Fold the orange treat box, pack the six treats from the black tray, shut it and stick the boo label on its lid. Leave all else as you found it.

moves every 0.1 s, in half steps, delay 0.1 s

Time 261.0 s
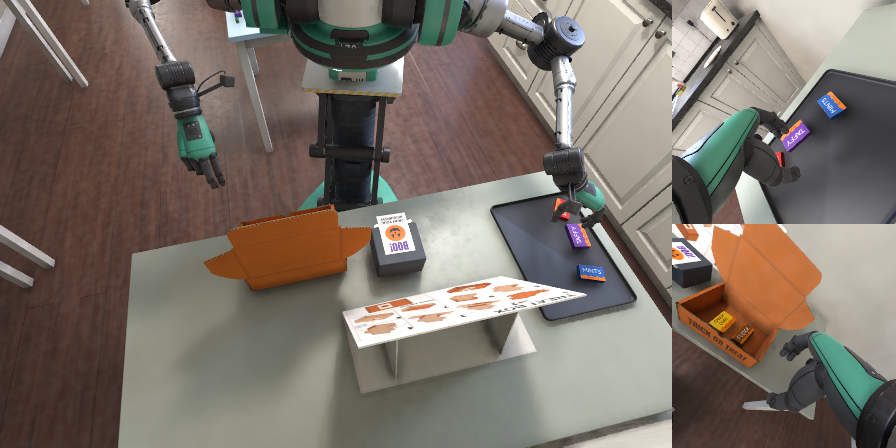C559 R424676398500600500526500403062t515508625i523585626m506586625r490540566l478539560e382614497 L647710375499600500401499512055t515488625i524418625m507418626r490460566l478461560e632647462

L527506500499490498500
hold
hold
hold
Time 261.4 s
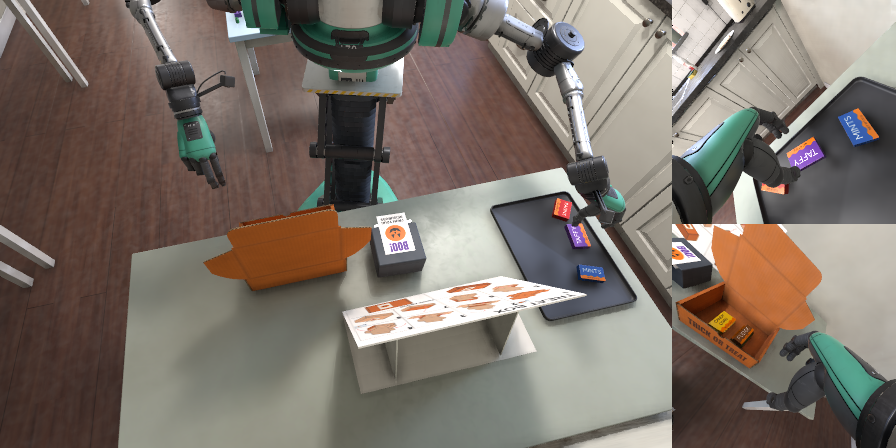C559 R424676398500600500526500403062t515508625i523585626m506586625r490540566l478539560e382614497 L656712374499600500400499500055t515488625i524418625m507418626r490460566l478461560e631648459

L500500497e485534503
Le469568508
Le460578506
L498500501e454576501
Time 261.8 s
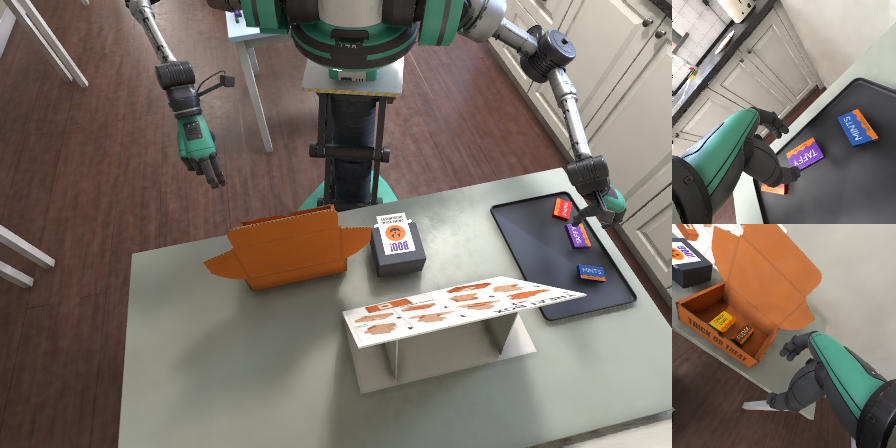C559 R424676398500600500526500403062t515508625i523585626m506586625r490540566l478539560e382614497 L657712374499600500400499500055t515488625i524418625m507418626r490460566l478461560e626659460

Le448572496
L499498498e441566490
Le438562485
L500500500e434556480
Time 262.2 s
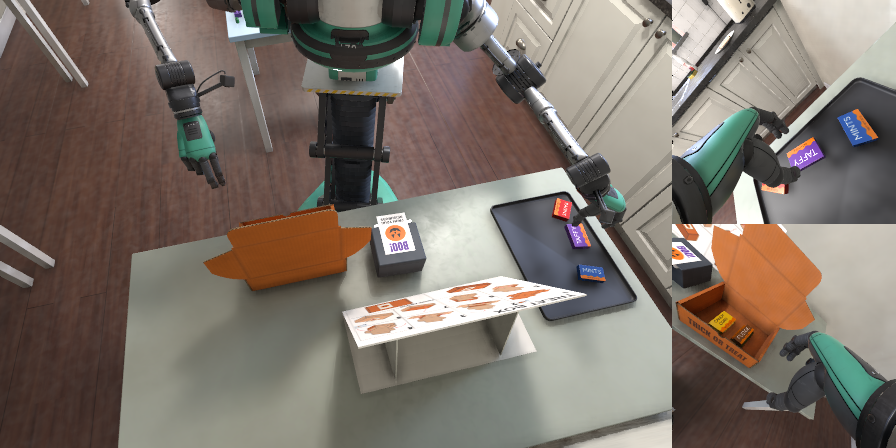C559 R424676398500600500526500403062t515508625i523585626m506586625r490540566l478539560e382614497 L656712374499600500400499500055t515488625i524418625m507418626r490460566l478461560e617671459

L502500499e431550476
Le429542470
L500498500500500497500e427534466
Le426526462
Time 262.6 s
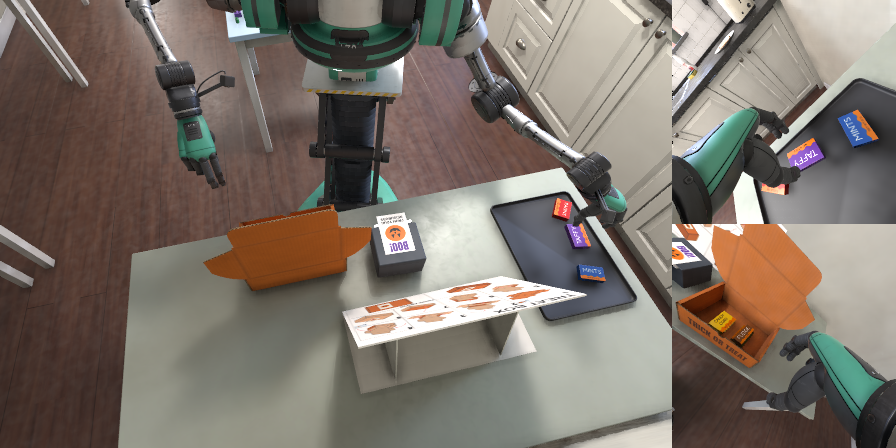C559 R424676398500600500526500403062t515508625i523585626m506586625r490540566l478539560e382614497 L657712374499600500400499500055t515488625i524418625m507418626r490460566l478461560e598683451

Le441516469
hold
L502498499499498498500
hold
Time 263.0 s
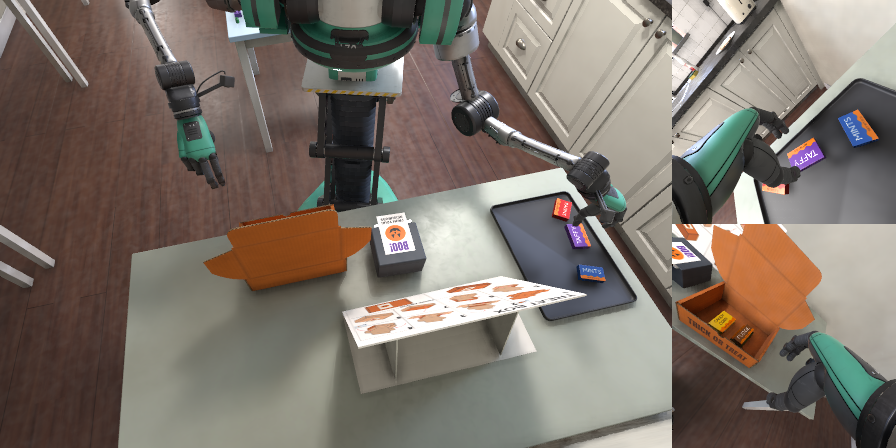C559 R424677398500600500526500403062t515508625i523585626m506586625r490540566l478539560e382614497 L656712374500600500400500500055t515488625i524418625m507418626r490460566l478461560e591685446

L500500500
L500502500i500501500m500501500
L500528497
L502560496500498500500
